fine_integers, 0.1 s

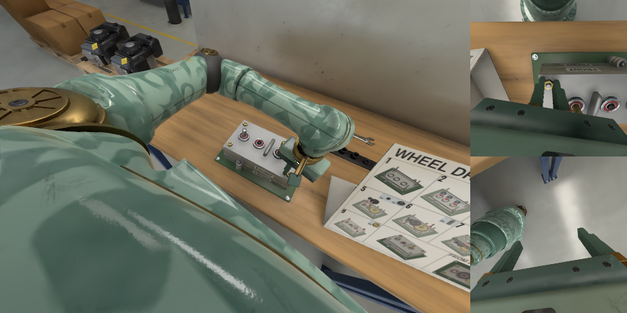R 119 -526 130, 0 -1 -100, 1 -100 1, 110. L 356 38 102, -1 0 -100, 10 100 0, 16. Base. Head 40 60. Camera 104 44 539, 38 32 -87, 64 -77 0
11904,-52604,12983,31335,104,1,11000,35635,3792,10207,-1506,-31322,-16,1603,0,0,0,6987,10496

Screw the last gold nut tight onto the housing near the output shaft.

12021,-52665,12936,31340,105,-16,11000,36063,3612,10173,-9449,-29964,61,1,10,-13,-6,6979,10494
